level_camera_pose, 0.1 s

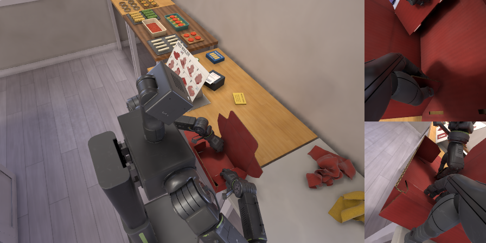R 219 1007 456, -2 100 9, -25 -10 96, 74, tips 13 -3 105, 18 83 106, 4 86 105, -11 83 102, -23 83 88. L 201 1039 665, 18 96 21, -77 0 64, 0, tips 13 -35 103, 17 -45 106, 4 -43 104, -10 -41 101, -23 -40 91. Base. Camera 1884, 1 77 64, 100 -1 0
R555752364498600509475490596074t500500500i500500500m500500500r500500500l500500500 L550760416518596521423500564000t500500500i500500500m500500500r500500500l500500500 B500500500

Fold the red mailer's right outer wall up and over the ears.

R558754366497600509467490594067t500510500i499502499m499499499r500502500l500494502 L550762416516597520423499564000t506465477i498525486m500509496r500502499
